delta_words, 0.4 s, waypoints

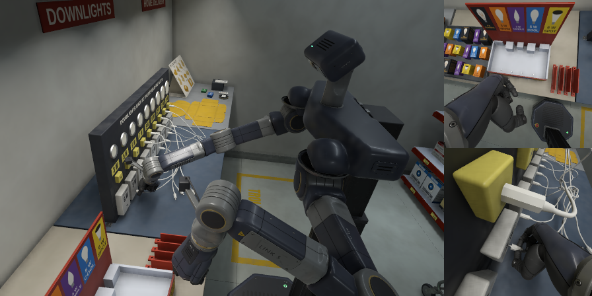R -298 818 948, -40 90 -14, 12 21 97, 0, tips 17 37 106, 19 57 108, 7 45 62, -10 43 56, -22 42 51. L -6 549 420, 32 82 48, 73 -53 42, 11, tips 18 -29 106, 18 -66 107, 6 -44 74, -10 -40 66, -21 -39 60. Base. Camera 850, 4 50 86, 100 -8 0

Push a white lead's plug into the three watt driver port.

R left 3 up 5 tipaway 0 open 1t505526481i506474480m500500500r500499500l500500500 L right 0 open 1t500500500i500500500m500500500r500499501l501500499 B500500501
